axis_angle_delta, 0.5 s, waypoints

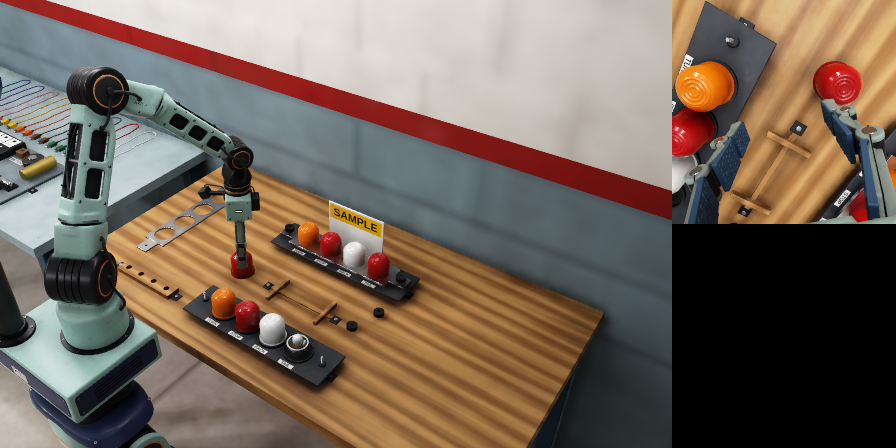R 447 -14 137, -4 2 -100, 71 71 -1, 82. Base. Camera -475 -1001 1190, 65 48 -59, 59 -81 -1

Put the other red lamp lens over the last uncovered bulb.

position: 5.3 5.8 -3.9; rotation: -0.61 -0.79 -0.02 2.5
base: 0.0 0.0 0.0
